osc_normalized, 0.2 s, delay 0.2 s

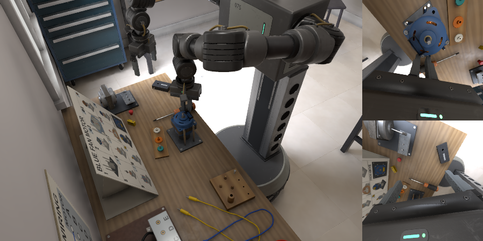R 469 -223 211, 0 0 -100, -89 -46 0, 110. L 420 13 121, 0 0 -100, 65 -76 0, 13. Base. Camera 819 681 895, -33 -59 -74, -85 53 -5

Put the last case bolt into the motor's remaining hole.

[0.000, 0.000, 0.000, 0.000, 0.000, 0.000, -1.00, -0.006, 0.142, 0.150, 0.000, 0.000, 0.000, 0.53, 0.000, 0.000, 0.000]
